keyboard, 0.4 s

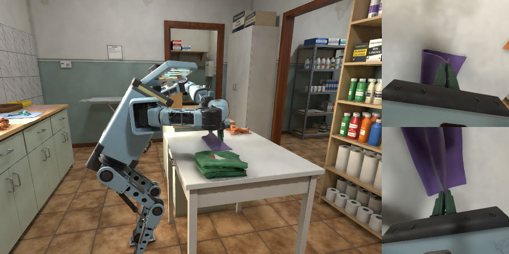R 188 402 1269, 11 99 3, 96 -12 24, 4. L 143 401 1493, 13 99 3, 97 -13 22, 5. Base. Camera 1291, 0 25 97, 100 -1 0

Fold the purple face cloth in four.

R> d24 f19 w6 i1 l4 x4 L> d26 f20 w6 i1 l4
